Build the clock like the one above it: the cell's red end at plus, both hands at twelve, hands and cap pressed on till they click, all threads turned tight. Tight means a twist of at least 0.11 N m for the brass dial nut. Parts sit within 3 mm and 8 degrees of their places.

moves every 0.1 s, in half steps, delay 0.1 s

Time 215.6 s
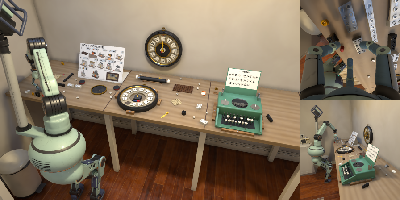C537 R280751636503600496595498530055t500464647i531518647m469518647e325643581

R379504508501544501500
R394506506501538501500
R414508505500530500500
R446508505500520500500
R473508502501510501500
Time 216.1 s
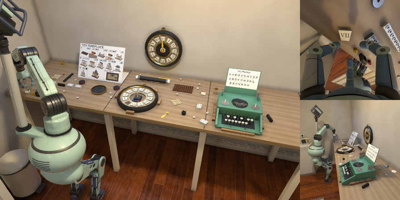C537 R248753638503600495600497492055t500464647i531518647m469518647e305662584

R492506500
R497504500
hold
hold
hold
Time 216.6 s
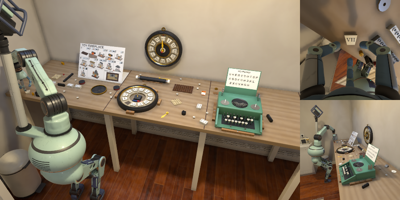C537 R246754638502600496599497489055t500464647i531518647m469518647e304663584

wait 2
R503508500t500503499i497498499m503498499
R503518500t500506498i492496498m508496498
R503530500t500502499i497499499m503498499
R503536500t500504500i494497499m506497499
R501536499t500498501i503502501m496502501
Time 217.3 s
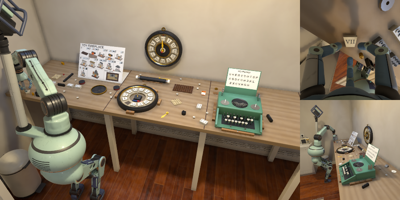C537 R247760638502600496599497490045t500468646i526515645m474515645e304664585

R501528499499498501500
R500520500
R500512500500500500500
hold
hold
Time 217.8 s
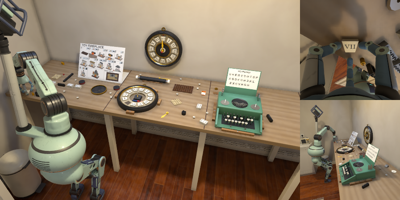C537 R247765638502600495599498490051t500466646i529517646m471517646e303667586

Rt500505500i495497500m505497500
Rt500511500i490494500m510494500
Rt500511500m510494500
Rt500511500i490494500m510494500
Rt500501499i498498499m501500499
Rt500503498i495494497m503499498
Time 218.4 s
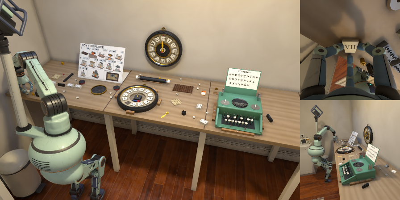C537 R247764638502600495599498490033t500475648i522515648m481511647e303666586

Rt500504497i493493495m502499497
Rt500508497i493492496m505497498
Ri494493497
hold
hold
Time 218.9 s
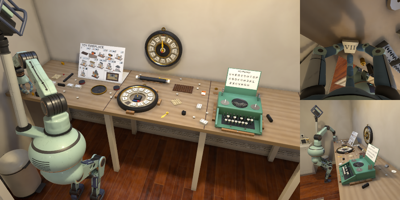C537 R247765638502600495599498490030t500474646i521515646m485509644e303666586

R500488500
R503476500t500507498i495491497
R504458498
R511446497500496500500
R537448493500490500500
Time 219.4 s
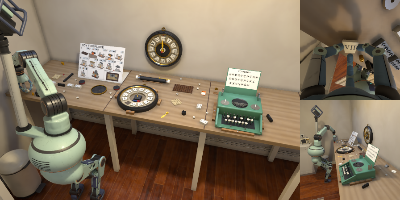C537 R248758638502600495600498490029t500474647i521515646m486508644e305662585

R566462487500482500500
R594480481500474500500
R614494477500470500500i496491498
R621500475500468500500
R624500475500466500500
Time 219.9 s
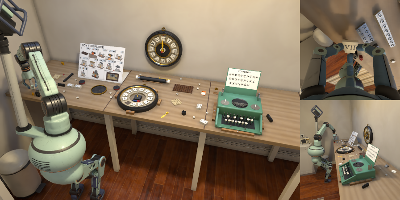C537 R270752633502600496599499512029t500474647i522514647m486508644e322643580

R622500474500466500500
R622500474501466499500
R622500474500466497500
R624500475499466499500
R626500475500466500500
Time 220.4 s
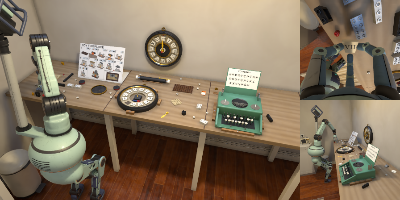C537 R304752626502600497590499543029t500475647i522514647m486508644e341630572

R625500474501466499500
R625500474500466497500
R625500474500466497500
R626500475500466497500
R624498475500466497500
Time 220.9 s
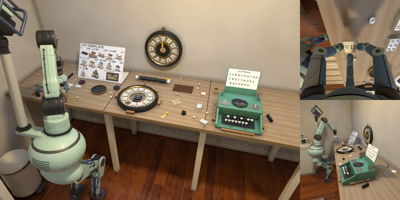C537 R338752619502600499573499569029t500475647i523514647m486508644e355624564

R626498475500466497500
R624500475500466497500
R625500477500466497500
R624500475500466497500
R624500475500466497500
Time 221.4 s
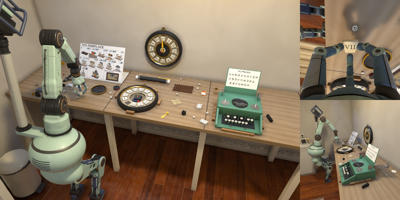C537 R368751613502600500550499587029t500475647i523514647m486508644e363621558

R626500475500466497500
R629500475500466497500
R629500475500466497500
R626500475498466496500
R624500475498466496500
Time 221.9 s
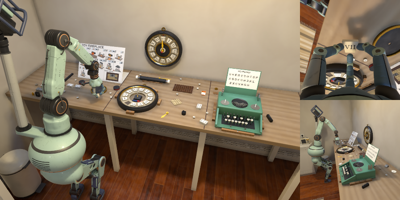C537 R405751605502600502517498599029t500475647i523514647m486508644e374622557

R626500475500466497500
R626500475500466497500
R626500475498466496500
R622502477498468496500
R611506480500472497500
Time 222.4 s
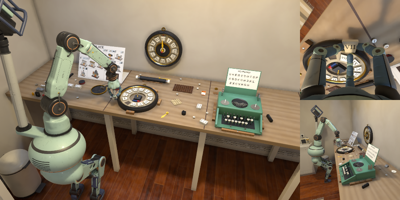C537 R435751599503600503488498599029t500475647i523514647m486508644e386626559

R590510482500476497500
R558516491500484497500
R528522496500492497500
R510520498
R503516500
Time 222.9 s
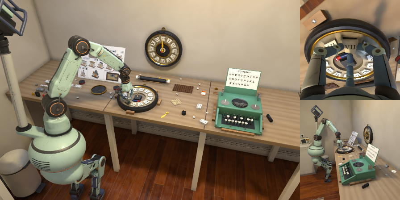C537 R456755595504600503469498595029t500475647i523514647m486508644e398634561

hold
R499502501
hold
hold
hold
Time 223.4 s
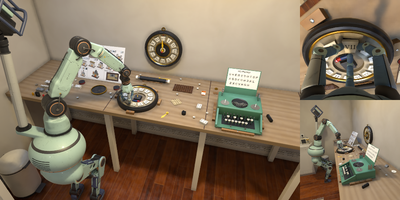C537 R456757595504600503470498595029t500475647i523514647m486508644e399634561

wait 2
R501504501496504504500t500506498m499501501
R504506501491508510500i495492497m498501501
R504508501489510512500t500505499
R501508501489508512500i496493498
R501508501493506507500
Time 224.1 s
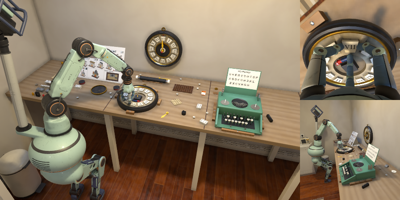C537 R456758595497600497475502597031t500474647i523514647m485509644e402637563

R501508501i496494498m499501500
R501506501500500500500
R503502503
R503502503501500499500t500505498
R503502503503500497500t500504499i497496499
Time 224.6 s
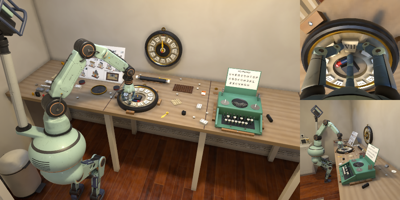C537 R456759595495600495477504597032t500474647i523513647m484510645e404639564

Rt500501499i498499499
Rt500499500i500501500m499500500
Rt500497500i502502500m497502500
Rt500495500i505503500m495503500
Rt500495500i505503500m493504501
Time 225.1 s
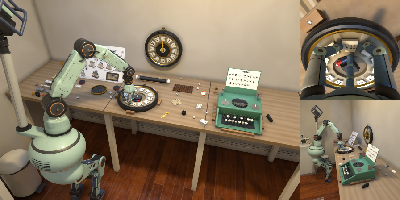C537 R457759596496600496477503597035t500472647i524515647m482511644e403639564

Ri505502500m493504502
Rt500497499i504502500m494503502
hold
R500494500t500500499i503501500
R500484500t500496500i507503500m494503500
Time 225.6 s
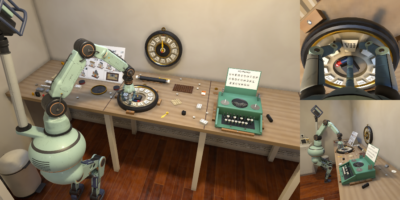C537 R457759596496600496477503597048t500467646i529517646m474515646e403639564

R500474500t500497500i503501500
R500468500i501501500
R500472500i498499500
R500482500
R500492500
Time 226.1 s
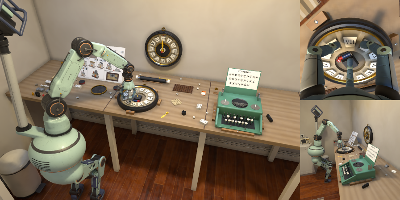C537 R457752596496600496477503597056t500464646i532518646m469518646e401636562

hold
hold
R485500511t500493500i506503500m494503500
R467500524t500481500i516509500m484509500
R444500543501500499500t500471500i526515500m474515500
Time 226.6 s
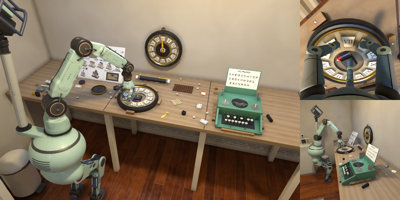C537 R455752597496600496477503597061t500461646i533519646m467519646e400636562

R420500560t500464500i532519500m468519500
R407500569501500499500t500474501i527516500m473516500
R402500573503500500500i517510499m483510499
R401502575503500500500t500492499
R398502575503500500500t500496499
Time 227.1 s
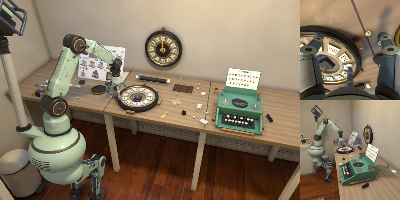C537 R432752614498600497477502597142t500422647i570540647m430541647e390633567

R398500575503500500500
R400500573503500500500
R400500573503500500500
R402502573503500500500
R415502563
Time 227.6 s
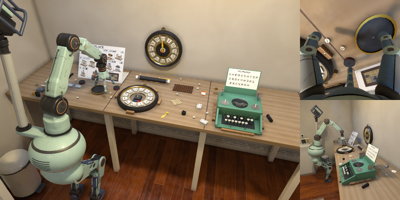C537 R405752634500600499477501597142t500418646i571541647m429541647e379633573

R430504552503500500500
R457506531
R479510516
R493508505
R499504501
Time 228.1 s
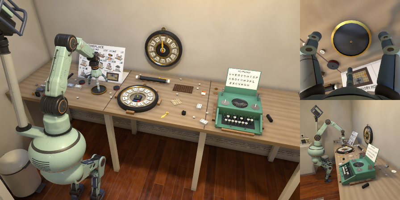C537 R391754644500600500477500597142t500418646i571541647m429541647e373636579

R500502500
hold
hold
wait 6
R499510499t500501500i499500500m501500500
R499520499
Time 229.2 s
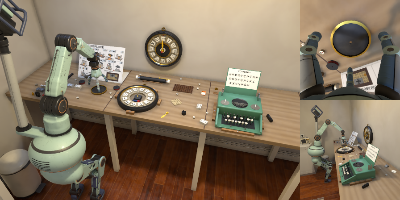C537 R391754644500600500477500597142t500418646i571541647m429541647e373636579

R497530500
R497536500
R497532500
R499526499
R500520500
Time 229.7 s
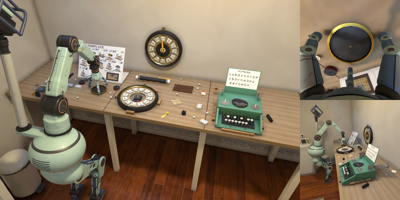C537 R391762644500600500477500597142t500419646i570541647m430541647e374639583

R500512500
R500504500
R500502500
Rt500505500i496497500m504497500
hold
Rt500505500m504497500
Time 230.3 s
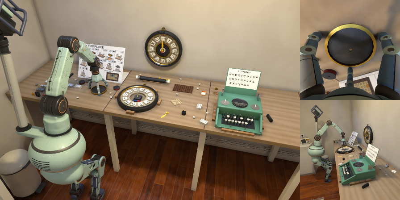C537 R391765643500600500477500597136t500424647i566538647m434538647e374641584

Rt500504500i497498500m504498500
Ri496498500m504498500
Rt500503500m504498500
Rt500503500i497498500m504498500
Rt500503500i501501500m499501500
Rt500503500
Rt500501501i495498501m505497501
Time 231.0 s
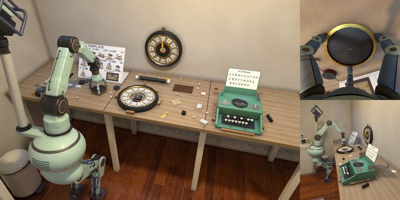C537 R391765643500600500477500597129t500429647i564537647m436537647e374641584

Rt500506502i487492502m514492502
Rt500512502i480488502m521488502
Rt500514501i480489502m520489502
Ri480491502
Rm520490502
Rt500513502
hold
R500498500
R500488500
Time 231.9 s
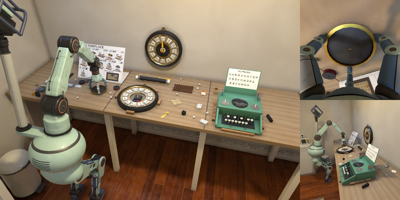C537 R391765643500600500477500597124t500431647i562535647m438534647e374641584

R501472499
R506452497
R514440494500498500500
R542444481500496500500
R572456469500492500500
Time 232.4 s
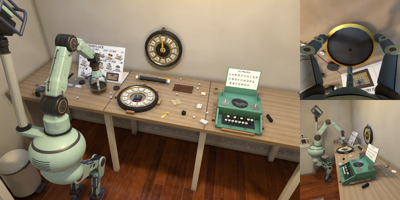C537 R395753642500600500475500597124t500431647i562535647m438535647e374635577

R602468458500490500500
R616478451499490499500
R624482448499490499500
R621482448499488499500
R620484447499488499500
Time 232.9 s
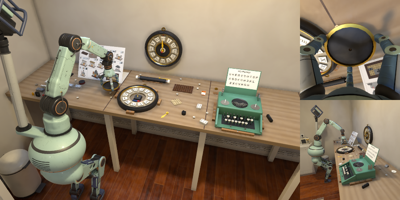C537 R425746629500600500466500594124t500431647i562535647m438535647e385633571

R624484445499490499500
R624488448499490499500
R621494448499488499500
R617496450500490497500
R611498450500490497500
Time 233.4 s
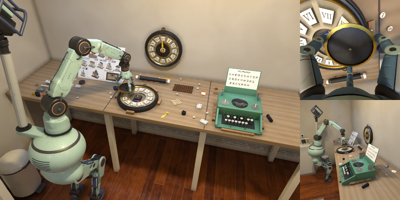C537 R455744617499600500457500590124t500431647i562535647m438534647e396637568

R586500463499492499500t500512501i480489502
R554502477
R525500490501498499500
hold
hold
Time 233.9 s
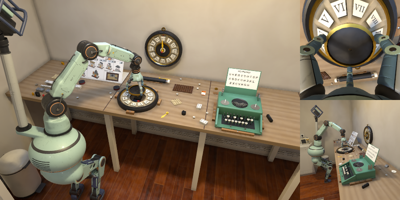C537 R472744609500600500452499588124t500430647i562534647m439534647e407643566

R499500501499500499500
hold
hold
hold
R500504500
R500508500
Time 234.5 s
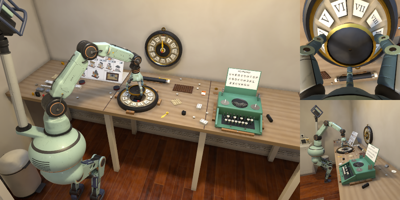C537 R472744610500600500452500588124t500430647i562534647m439534647e407643566

R500514500
R500518500
R501524501
R501526501
R500526500
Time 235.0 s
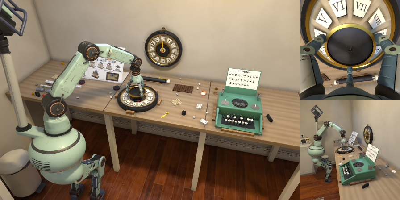C537 R472749610500600500452500588124t500430647i562534647m439534647e408644567

R500526500
R500526500
R500532500
R500536500
R501524501i482494503m521490503
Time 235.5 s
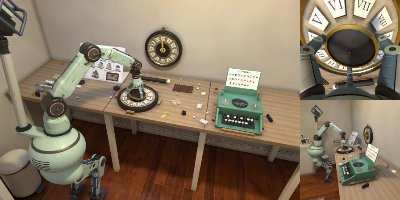C537 R472756610500600500452500588120t500431647i558531647m439535647e409647568

R499512499i489497502m521489502
R499504499t500510502i492498502m516491503
Rt500503500i497498500m506497501
Rt500499500i501499500m499500500
R500500500t500496500i502500500m498502500
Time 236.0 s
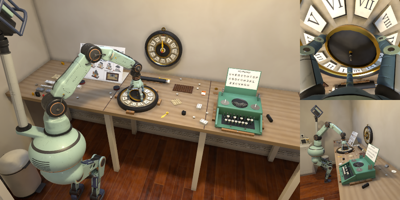C537 R472758610500600500452500588121t500430647i557532647m438535647e410648569

Rt500495500i504502500m497502500
R500500500
Rt500499500i502501500
hold
hold
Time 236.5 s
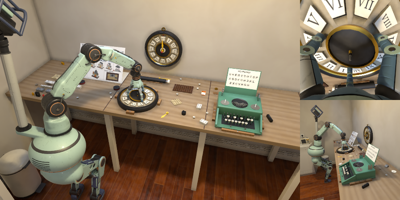C537 R472758610500600500452500588130t500425647i561533647m434537646e410648569

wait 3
R500498500t500495500i507505500m496503500
R500496500t500494500i507506500
Rm497502500
Ri503504499
Ri503503498
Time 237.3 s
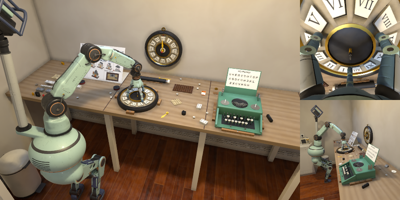C537 R472758610500600500452500588142t500420647i567538648m430540646e410648569

Ri502501499
Ri501500500
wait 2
R500496500
R500486500e500488500
R500472500e501472499
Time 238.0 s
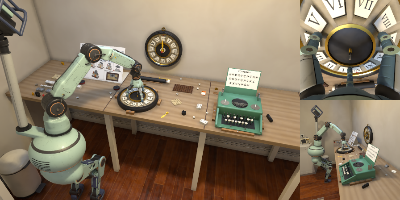C537 R472757610500600500452500588142t500420647i570540647m430540646e410647569

R501458501e501460499
R500450503e500454497
R500450503e499454499
R500454500e501456499
R500458500e503456500
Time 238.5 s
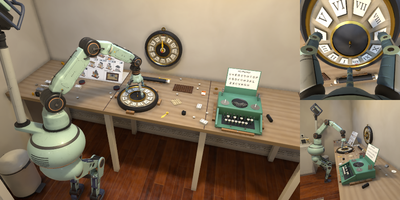C537 R472746610500600500452500588142t500420647i570540647m430540646e410638569

R501456501e503454500
R500458503e504452501
R500458503e504450501
R501456501e504448501
R500460500500500500500e507450501
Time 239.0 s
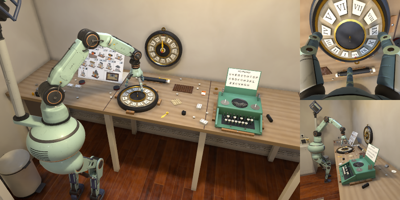C537 R472734611500600500452500588142t500420647i570540647m430540646e411625569

R500464500e509450502
R500476497e512452505
R500492494e510470504
R498502496
R497506494499500501500
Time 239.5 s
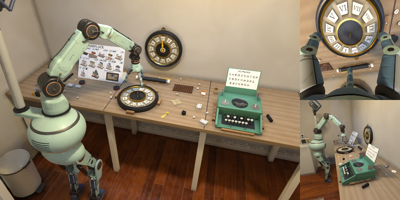C537 R472726610500600500452500588142t500420647i570540647m430540646e413613570

hold
hold
hold
hold
hold
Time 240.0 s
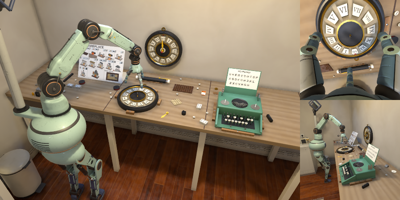C537 R472727610500600500452500588142t500420647i570540647m430540646e413613570

Rt500499500i501501500m499501501
Rt500498500
Ri501501500m499501500
hold
hold
hold
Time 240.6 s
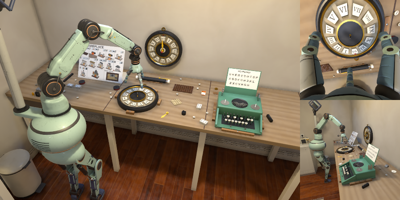C537 R472726610500600500452500588142t500418647i571541647m429541647e413613570

R499498499t500501500i499499500m501500500
R487500491t500512500i490494500m511494500
R474500481
R455500469t500510499i491495499m509494499
R445498460t500507499i491495499m509495499
R450498462t500506500i491495500m510494500
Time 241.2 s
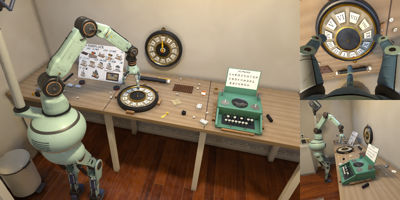C537 R463726603500600500452500588120t500431647i559534647m442534646e408607567

R465500473t500506500i490494500m511494500
R481500488t500506500i489494500m511494500
Rt500507500i490494500m511494500
Rt500508500i490494500m511494500
Rt500508500i490494498m511494496
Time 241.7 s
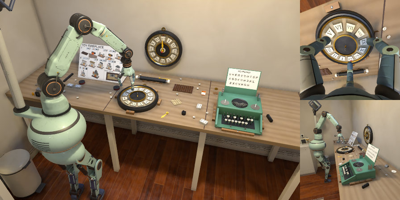C537 R458726600500600500452500588089t500441647i544525647m458525646e405604565

Rt500509500i490494494m510494492
Rt500509500i490494491m506496494
Rt500509500i495497494m504497494
Rt500512494i497498496m502499497
Rt500512490 B499500500
